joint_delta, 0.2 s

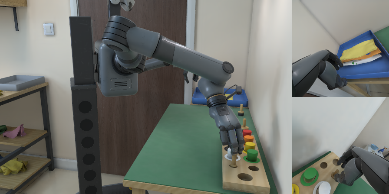R joints 71 134 -97 115 -119 68 -63, 310 -632 849, 16 -12 -98, -25 -97 7, 28, tips 16 24 123, 26 69 125, 6 69 125, -13 40 67. L joints 17 58 -20 128 32 -74 46, 570 244 876, 17 0 -99, -99 4 -17, 37, tips 17 -20 124, 26 -73 125, 6 -73 125, -15 -73 121. Torso joints 529. Base. Camera -157 -1297 1220, 26 93 -26, 96 -27 -1

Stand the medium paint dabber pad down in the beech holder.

R507499539513523543482500t500500500i500500500m500500500r500500499 L501500499499500500500501t500500500i500500500m500500500r500500500
